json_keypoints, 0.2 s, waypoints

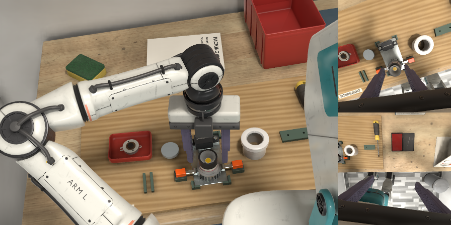R 326 -180 262, 0 0 -100, 0 -100 0, 128. L 344 193 82, 0 0 -100, -3 -100 0, 60. Camera -187 160 871, 63 12 -77, 5 -99 -11
{"right": {"points": [326.0, -180.3, 382.5, 326.1, -106.2, 262.5, 326.0, -254.2, 262.4]}, "left": {"points": [343.6, 193.1, 201.7, 342.3, 153.3, 81.6, 344.9, 233.2, 81.7]}}

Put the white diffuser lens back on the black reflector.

{"right": {"points": [325.7, -180.4, 382.5, 326.0, -106.3, 262.6, 325.6, -254.3, 262.4]}, "left": {"points": [349.2, 203.0, 222.7, 343.8, 163.6, 102.6, 354.7, 242.7, 102.7]}}
